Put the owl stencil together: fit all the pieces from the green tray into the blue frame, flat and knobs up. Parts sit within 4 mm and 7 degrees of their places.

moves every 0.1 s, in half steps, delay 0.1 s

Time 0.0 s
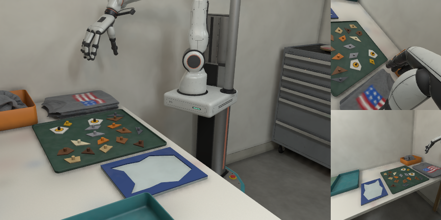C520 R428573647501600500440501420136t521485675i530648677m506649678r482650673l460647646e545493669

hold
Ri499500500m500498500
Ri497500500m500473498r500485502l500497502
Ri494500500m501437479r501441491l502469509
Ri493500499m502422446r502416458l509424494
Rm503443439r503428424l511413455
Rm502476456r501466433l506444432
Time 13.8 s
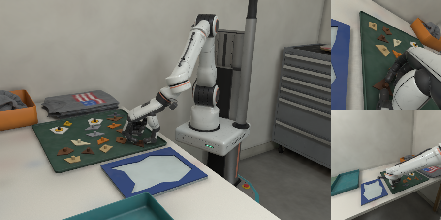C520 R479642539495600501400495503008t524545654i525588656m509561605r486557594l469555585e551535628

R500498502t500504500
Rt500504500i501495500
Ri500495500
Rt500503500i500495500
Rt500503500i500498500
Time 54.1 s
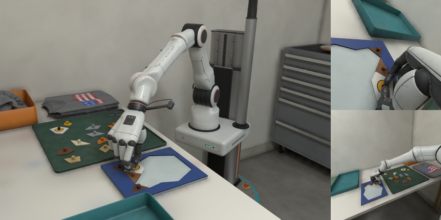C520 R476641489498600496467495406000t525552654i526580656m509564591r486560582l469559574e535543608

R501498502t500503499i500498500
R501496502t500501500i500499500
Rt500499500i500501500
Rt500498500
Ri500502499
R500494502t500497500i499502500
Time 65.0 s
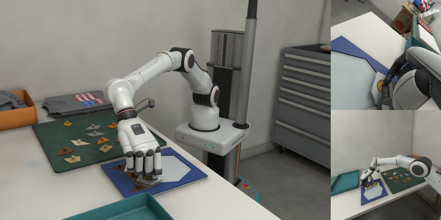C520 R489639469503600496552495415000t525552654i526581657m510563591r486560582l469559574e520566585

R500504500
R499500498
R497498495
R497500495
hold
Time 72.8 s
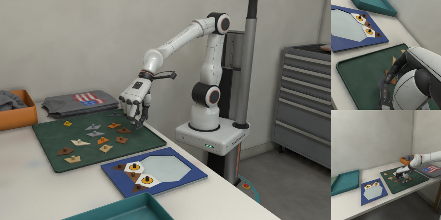C520 R477630557498600496447496415000t524551654i526580657m509564591r486559582l469558574e567534652

R511500470500524502500
R510498469500524500500
R512498468498526500500
R512500466498528500500
R514500466500528500500
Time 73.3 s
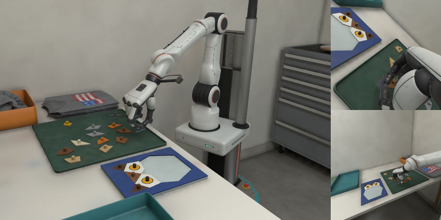C520 R479630549497600497428496431000t524551654i526580657m509564591r486559582l469558574e564534652

R514500466500528502500
R515498465500528502500
R520502453500538500500
R527500439500550500500
R535502430502558500500
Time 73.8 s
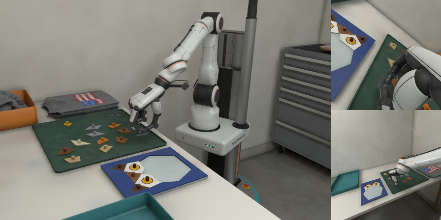C520 R483630538495600498410495456000t524551654i526580657m509564591r486559582l469558574e558533646

R541504426502562500500
R543510424502564499500
R546516429502562499500
R544520439500554498500
R536520453500540498500
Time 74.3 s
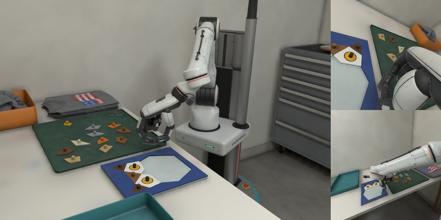C520 R494631518494600501401493514000t524551654i526580657m509564591r486559582l469558574e551538615

R524516471500526498500
R512512484500514498500
R505506497500506498500
hold
hold
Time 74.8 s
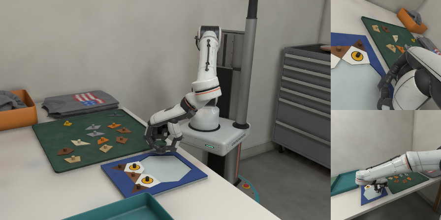C520 R500635510494600503407493537000t524551654i526580657m509564591r486559582l469558574e551545599

R500498502
hold
R500502502
R500508502500502500500
R499514504
R499516504500504500500
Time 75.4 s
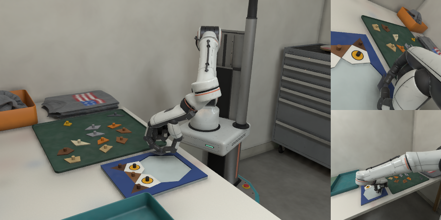C520 R500636510494600503407493537000t524551654i526580657m509564591r486559582l469558574e551545599

R500514502
R500510502
R501504504
R501500506
R501498506
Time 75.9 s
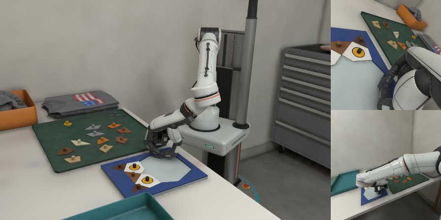C520 R500640510494600503408493539000t524551654i526580657m509564591r486559582l469558574e551546597

R501498506
R501500506
hold
R500500502
hold
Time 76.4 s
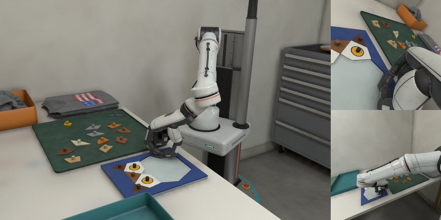C520 R500641511494600503408493539000t524551654i526580657m509564591r486559582l469558574e551546598

hold
hold
Rt500502499i500498499
R499496504t500500499i500499500
Rt500499500i500501500
Rt500498500i500502500
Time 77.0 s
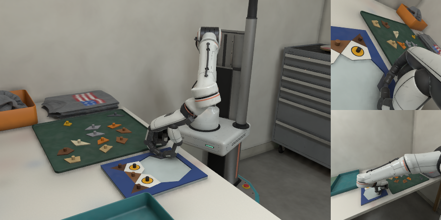C520 R500641511494600503408493539000t524550654i526580657m509564591r486559582l469558574e551546598

Rt500498500i500503500
R500494502t500497500i499503500
R500488502t500497500i499504500m500500501r500500501l500500501
R500482502t500499500i499504499m500499507r500500505l501498505
R497474505m500498510r500499506l500499505
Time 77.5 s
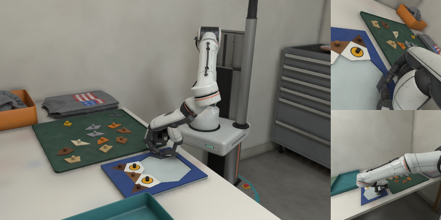C520 R500639511494600503408493539006t524547654i525584657m509564592r486559582l469558574e551545598

R489466512500502500500m499499510r500499504l500499503
R470464523500508500500m499499507r500500503l500500502
R449468539500512500500i500499500m500500503r500500503l500500502
R428480561500516500500m500500503
R413488578500522500500r500500503l500500502
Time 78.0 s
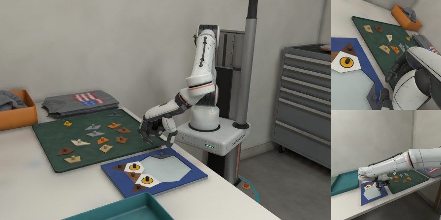C520 R494632516494600503410493543006t524547654i525587657m509561604r486558589l469557580e549544602

R410494589500524500500r500500503l501500502
R413498596500524500500l501500502
R415498603500526500500r500499502l501500502
R421498604501526502500l500499502
R428498608501526502500r500499501
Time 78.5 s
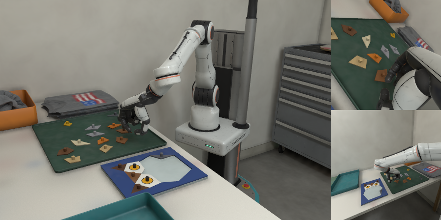C520 R470630540496600503422495562006t524547654i525587657m509561605r486558593l470557583e543540612

R434500611501526502500l500499501
R442498611504526501500
R448500611504526501500
R453500616501526502500l501500500
R461500616501526502500
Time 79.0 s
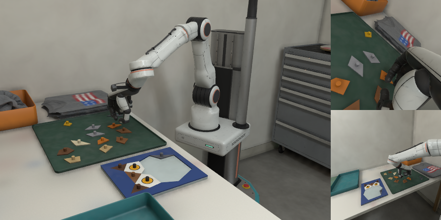C520 R453630570497600504439495579006t524547654i525587657m509561605r486557594l469556585e540537622

R469502618504528501500
R475508618504526501500
R483514611504524501500
R489518602504524501500
R494520585504520501500
